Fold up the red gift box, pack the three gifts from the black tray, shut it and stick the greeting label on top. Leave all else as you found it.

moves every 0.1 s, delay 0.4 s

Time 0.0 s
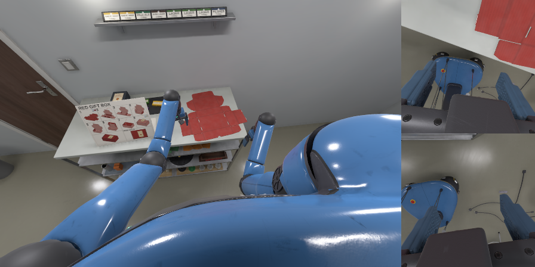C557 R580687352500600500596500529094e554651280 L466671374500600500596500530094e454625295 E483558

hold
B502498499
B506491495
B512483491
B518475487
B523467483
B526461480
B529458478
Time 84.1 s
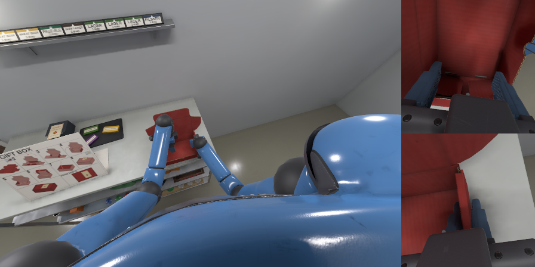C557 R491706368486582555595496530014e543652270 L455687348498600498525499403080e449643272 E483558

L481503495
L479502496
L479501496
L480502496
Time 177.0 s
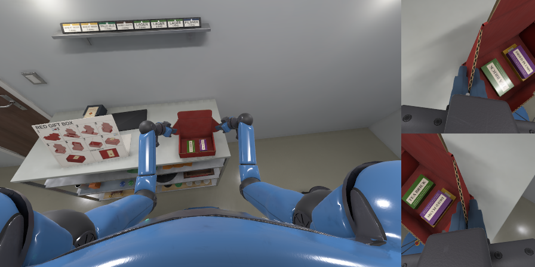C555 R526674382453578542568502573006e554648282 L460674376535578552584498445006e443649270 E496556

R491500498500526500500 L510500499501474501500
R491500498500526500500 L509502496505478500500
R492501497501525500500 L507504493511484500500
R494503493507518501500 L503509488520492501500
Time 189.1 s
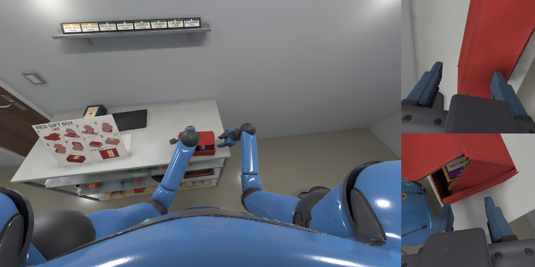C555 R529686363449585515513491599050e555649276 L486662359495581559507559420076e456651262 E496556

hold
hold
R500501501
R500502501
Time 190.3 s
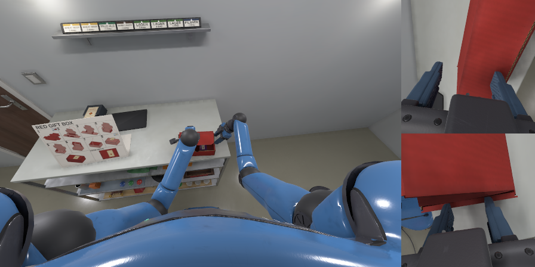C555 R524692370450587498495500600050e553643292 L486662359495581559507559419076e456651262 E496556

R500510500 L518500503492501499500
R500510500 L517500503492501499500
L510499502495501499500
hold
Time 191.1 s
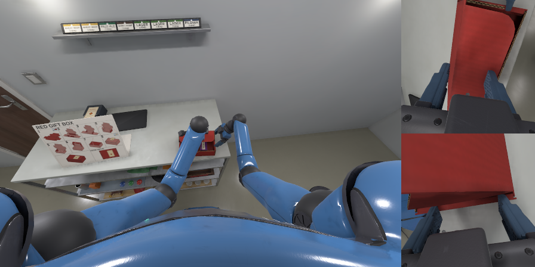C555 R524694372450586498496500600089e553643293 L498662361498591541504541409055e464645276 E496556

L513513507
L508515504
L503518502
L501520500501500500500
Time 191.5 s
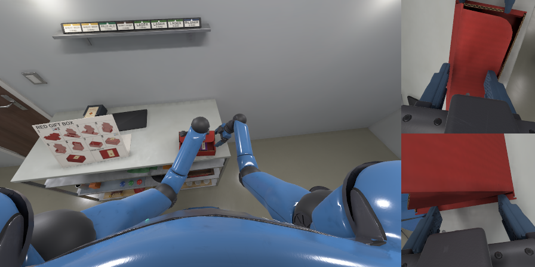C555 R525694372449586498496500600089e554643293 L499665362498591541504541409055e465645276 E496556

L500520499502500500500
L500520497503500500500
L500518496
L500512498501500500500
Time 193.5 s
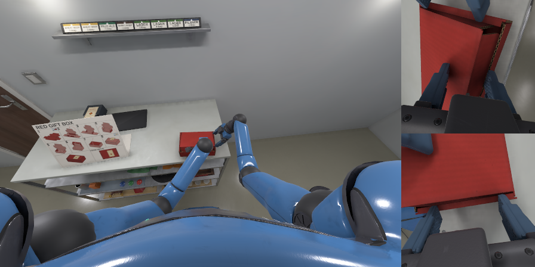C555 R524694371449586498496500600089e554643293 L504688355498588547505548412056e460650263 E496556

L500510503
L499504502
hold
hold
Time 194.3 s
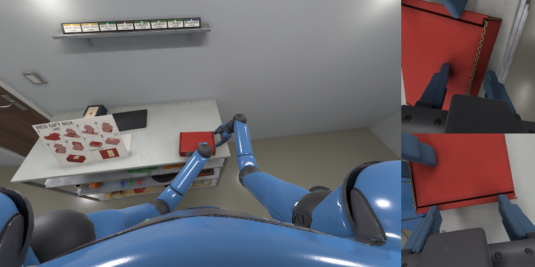C555 R525694371449586498496500600089e554643293 L504697353498588547505547412055e458651261 E496556

R505461501501505501460 L499463506501502499500
R507449502502509503466 L497454516502504498500
R510446502503515505500 L494454526505507496500
R514446502504520507500 L492458534507510495500
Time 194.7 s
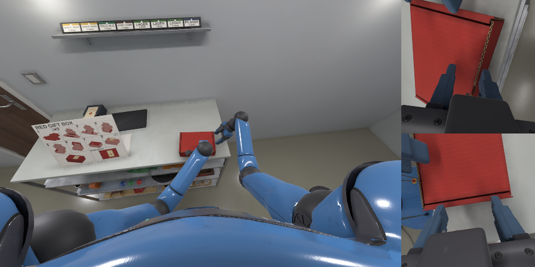C555 R526687370450587498495500600061e554643291 L504688352498588547505547412036e458651260 E496556

R517447499505523509500 L490461538508512495500
R519446498505525510500 L488461540510512494500
R519446497505525510500 L487463540510511494500
R520446497505525510500 L487463539510511495500
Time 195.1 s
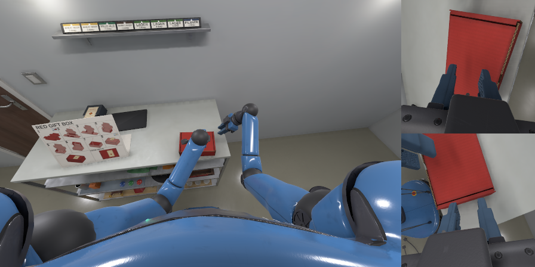C555 R529665371446584511514496599023e555644291 L502669360506585552500552415036e460649265 E496556

R520446498505525511500 L488462539510512495500
R521446498505525511500 L487462539510512494500
R521446496506525511500 L486461538510511494500
R519449494506524511500 L485463533510509495500
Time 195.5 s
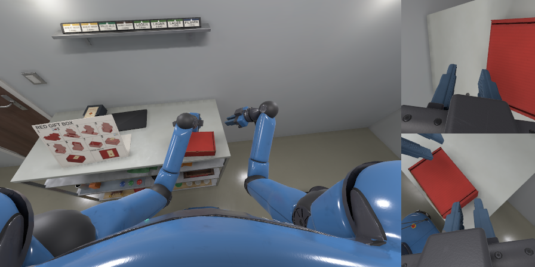C555 R538641370444574538550493586020e559646285 L497652378524576560490564424036e459646276 E496556

R511468496504515507500 L490477519506505497500
L497493505502502499500
R501499500 L500499500
hold
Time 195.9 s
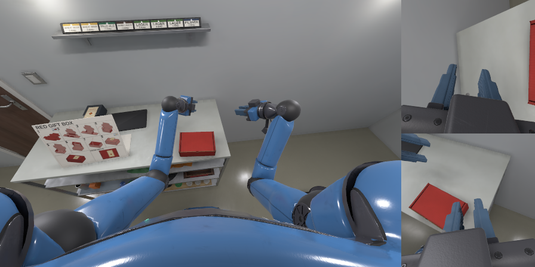C555 R547618368453561564580497560020e562646284 L491635395541564566483576437036e455640288 E496556

hold
hold
L501500500
hold
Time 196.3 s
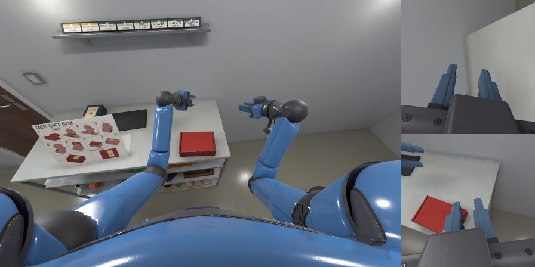C555 R549612368457558569585499553020e563646285 L489631398544561566482578440036e453638293 E496556

hold
hold
B500501501
B501504500
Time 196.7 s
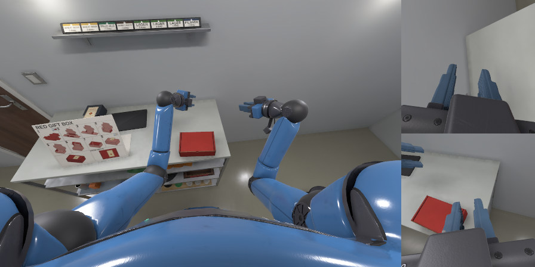C555 R549612368457558569585499553020e563646285 L489631398544561566482578440036e453638292 E496556

B501509500
B501515500
R496499500500500500500 B502520500
R496499499 B503524499
B503528499
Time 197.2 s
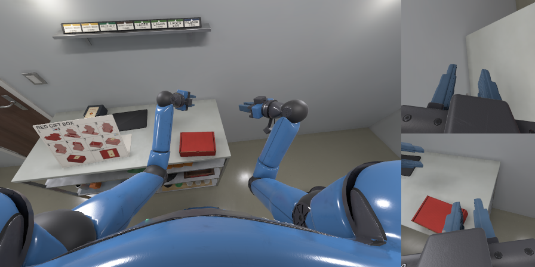C555 R549612368456557569584500553020e563646285 L489631399544561566482578440036e453638293 E496556

B503533499
B503537499
B504542499
B505545499
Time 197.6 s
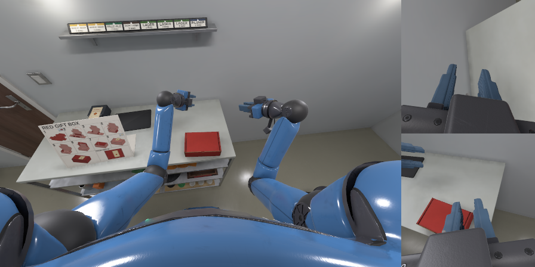C555 R549612368456557569584500553020e564646285 L489631399544561566482578440036e455638293 E496556

B505549499
L498500500 B505553499
B505556499
B506559499
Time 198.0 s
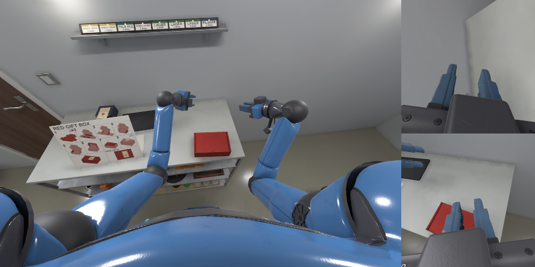C555 R549612368456557569584500553020e565646285 L489631399544561566482578440036e455638293 E496556

B506561499
B506564498
B507566498
B507568499
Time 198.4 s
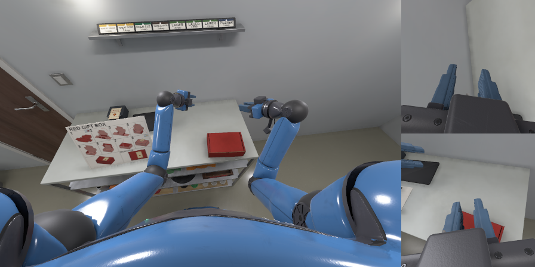C555 R549612368456557569584500554020e566646285 L489631398544561566482578440036e456638292 E496556

B507568499
B507569498
B507571498
B507571499
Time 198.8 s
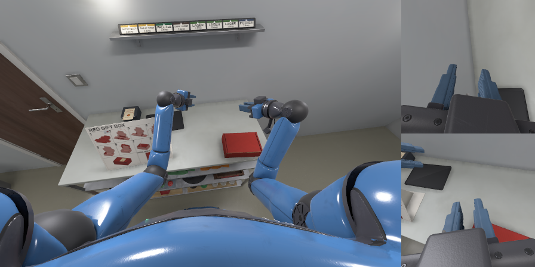C555 R549612368456557569584500553020e566646285 L489631398544561566482578440036e457638293 E496556

B507571499
B507570498
B507570498
B507569499
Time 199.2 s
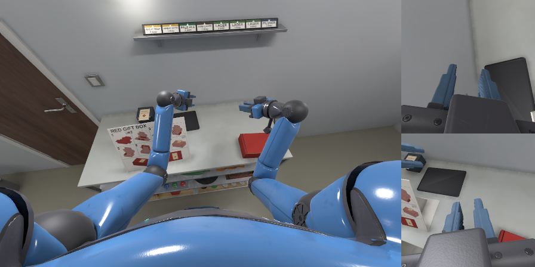C555 R549612368456557569584500553020e567646285 L489631398544561566482578440036e457638292 E496556

B507568499
B507566498
B506564498
B506562499
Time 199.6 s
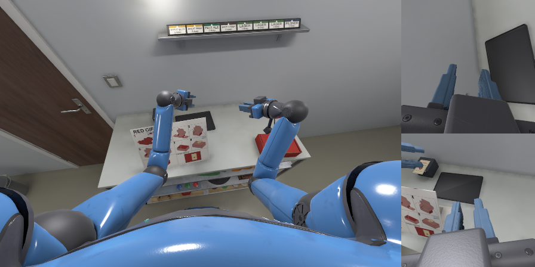C555 R549612368456557569584500553020e567646285 L489631398544561566482578440036e457638292 E496556

B506559499
B505556499
B505553499
B505550499
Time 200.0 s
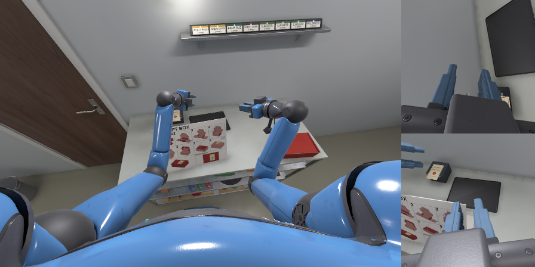C555 R549612368456557569584500553020e567646285 L489631398544561566482578440036e457638292 E496556

B505546499
B504542499
B504538499
B503533499
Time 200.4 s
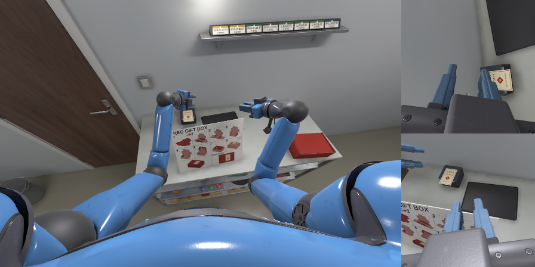C555 R549612368456557569585500553020e566646285 L489631398544561566482578440036e456638292 E496556

B503529499
B502525499
B502520500
B502515500
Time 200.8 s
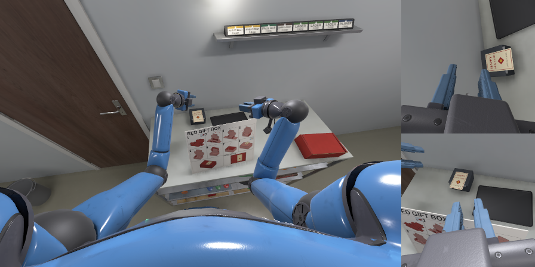C555 R549612368456557569585500553020e566646285 L490631398544561566482578440036e456638292 E496556

B501510500
B500505500
hold
hold
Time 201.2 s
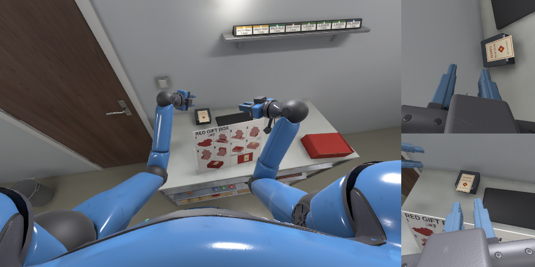C555 R549612368456557569585500553020e565646285 L490631398544561566482578440036e455638293 E496556

hold
hold
hold
hold
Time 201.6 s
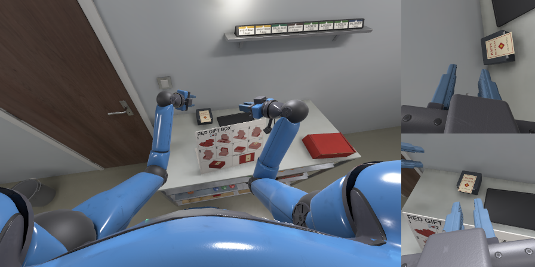C555 R549612368456557569585500553020e563646285 L489631398544561566482578440036e453638292 E496556

hold
hold
hold
R501502500 L501502500
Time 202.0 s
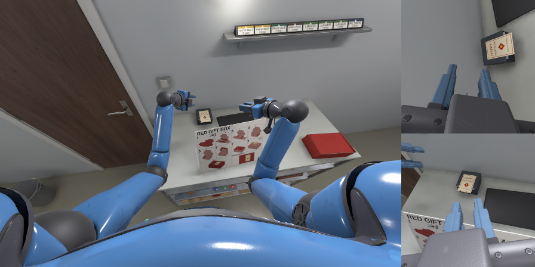C555 R549612368456557569584500553020e563646285 L489631398544561566482578440036e453638292 E496556

R500508500e500509500 L500508500e500509500
R499517500e500518501 L499517500e500518500
R499522500e500522499 L499523500e500522499
R500524500e499522496 L500524500e500521498
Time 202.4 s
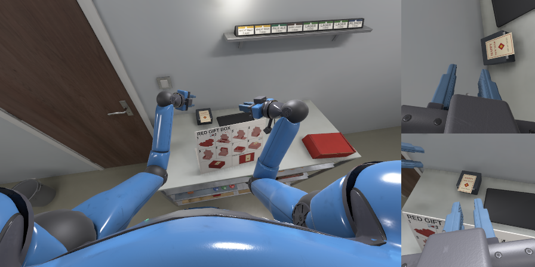C555 R549612368456557569584500554020e563646285 L489631398544561566482578440036e453638293 E496556

R500523500e499521497 L500523500e500521498
R500518500e500519502 L500518499e500520501
R500510499e502515506 L500510499e500515503
R500502499
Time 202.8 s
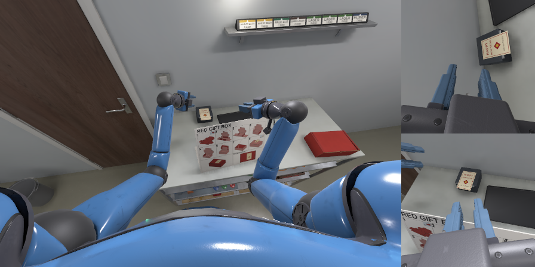C555 R549613368456557569584500554020e563645285 L489632398544561566482578440036e453637292 E496556

hold
hold
hold
hold
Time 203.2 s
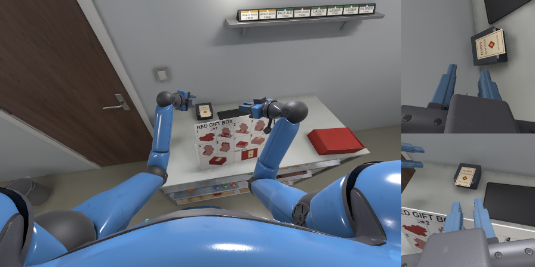C555 R549612368456557569584500553020e563645285 L489631398544561566482578440036e453637292 E496556

L508523502505501496500
L517546504510502493500
R500500500 L520553502512502491500
L521551500513502489500
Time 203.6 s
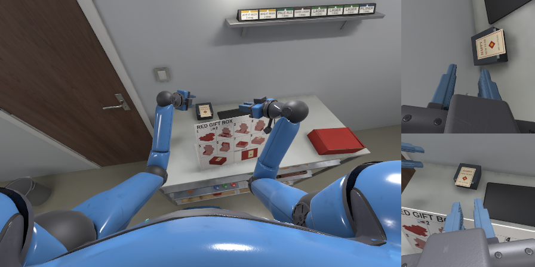C555 R549612368456557569584500553020e563646285 L489631398544561566482578440036e453638293 E496556

L521549499514502489500
L519548499513501489500
L512546503509499492500
L507543508506497496500
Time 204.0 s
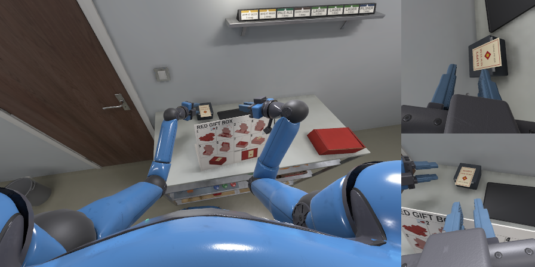C555 R549612368456557569584500553020e563646285 L497649400552545572490587452036e453643283 E496556

L504538509503496498500
L501523505501497499500
hold
hold
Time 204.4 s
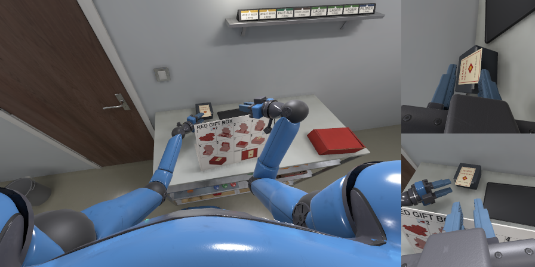C555 R549612368456557569585500553020e563646285 L504670401557526578502595467036e453646277 E496556

hold
hold
L501500502
L506500510500499500500
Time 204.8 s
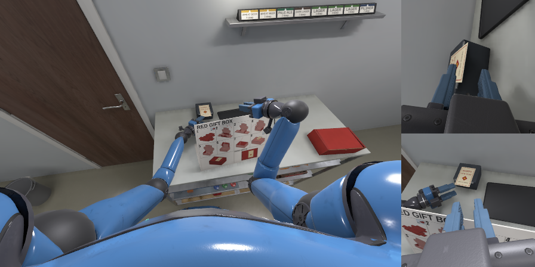C555 R549612368456557569585500553020e563646285 L504678403555523580504595469036e454645280 E496556

L512500519
L513501520500499501500
L510500517
L506500509
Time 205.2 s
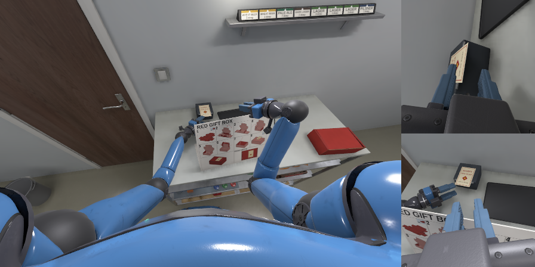C555 R549612368456557569584500553020e563646285 L505678404555523580504595469036e454644280 E496556

hold
hold
hold
L500500500500500500464
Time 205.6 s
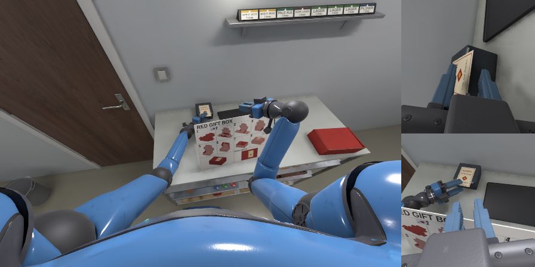C555 R549612368456557569585500553020e563646285 L510678412553524581504595470036e458639290 E496556

hold
hold
hold
hold
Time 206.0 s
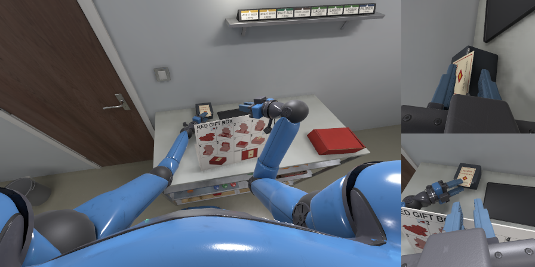C555 R549612368456557569584500553020e563646285 L510678412553524581504595469036e459638291 E496556

hold
hold
hold
hold
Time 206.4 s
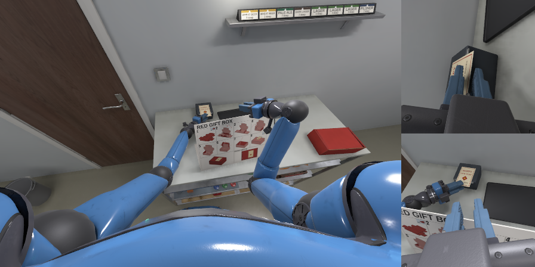C555 R549612368456557569584500553020e563646285 L510678412553524581504595469009e459638291 E496556

L500506499
L500505499
L500504499
L500502499
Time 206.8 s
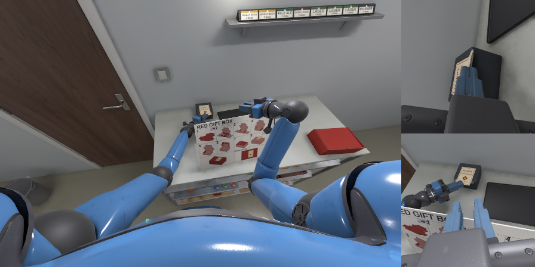C555 R549612368456557569584500553020e563646286 L510676412553522582504596471000e459638291 E496556

L500501499
L500500499
hold
hold
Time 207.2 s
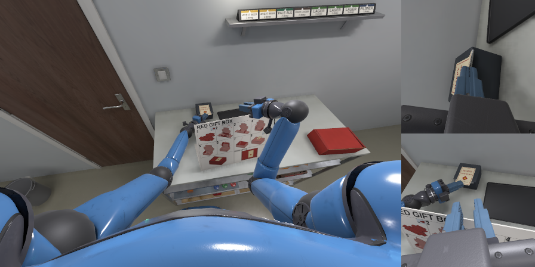C555 R549612368456557569584500553020e563646285 L510676412553523582504596471000e459638291 E496556

L500486499
L500472499
L500469499
L500471500
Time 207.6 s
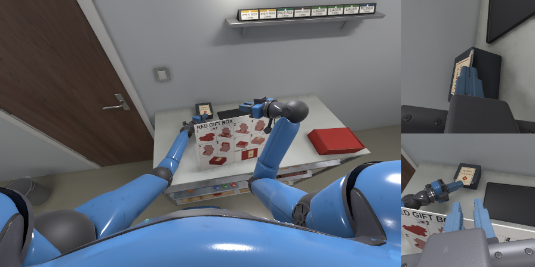C555 R549612368456557569584500553020e563646285 L510676412553523581504595470000e458639290 E496556

L500474500
L498474500
L490468502499501499500
L481462502498502499500
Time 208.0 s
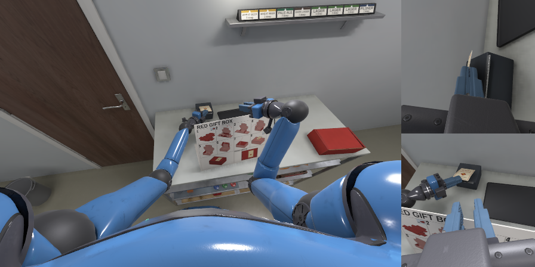C555 R549612368456557569584500554020e563646285 L510665412553524581504595469000e458640288 E496556

L471463500497504500500
L468467495496505501500
L479463489496504502500
L494459484496503503500
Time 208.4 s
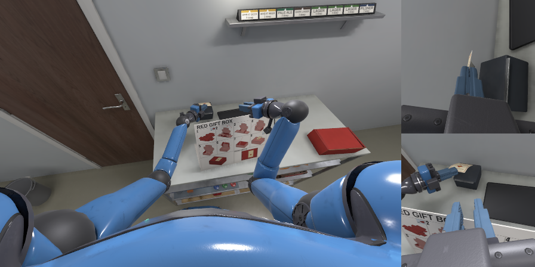C555 R549612368456557569584500553020e563646285 L507652412554525580504595468000e457641287 E496556

L507458480496500504500
L513458479496498505500
L513458477496496506500
L510462478495496506500
